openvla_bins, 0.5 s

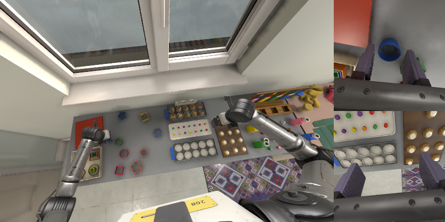R 301 61 624, 0 36 93, 98 -19 7, 94. L -406 187 787, 0 36 93, 95 -29 12, 48. Head -12 69. Camera 839, 0 -36 -93

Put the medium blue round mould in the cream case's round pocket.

128 128 128 128 128 128 255 128 132 139 128 128 128 99 128 128
